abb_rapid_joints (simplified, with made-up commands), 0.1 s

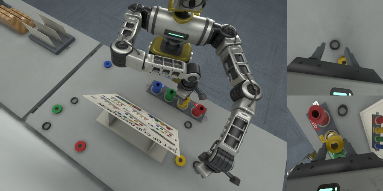R joints 99 -3 -94 95 -89 75 -144, 344 140 106, 10 19 -98, 89 -46 0, 51. L joints 87 26 -90 45 -102 84 -109, 631 293 60, 13 16 -98, 78 -63 0, 61. Torso joints 334. Base. Camera 669 -12 744, -40 -9 -91, -30 95 4
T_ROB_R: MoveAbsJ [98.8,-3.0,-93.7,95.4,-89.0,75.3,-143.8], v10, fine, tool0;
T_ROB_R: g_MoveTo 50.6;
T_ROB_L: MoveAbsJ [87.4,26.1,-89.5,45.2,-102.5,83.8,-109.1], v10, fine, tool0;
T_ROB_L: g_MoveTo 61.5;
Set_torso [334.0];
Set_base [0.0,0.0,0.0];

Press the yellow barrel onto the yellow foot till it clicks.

T_ROB_R: MoveAbsJ [98.0,-6.0,-94.2,94.1,-89.7,74.6,-144.5], v200, fine, tool0;
T_ROB_R: g_MoveTo 40.6;
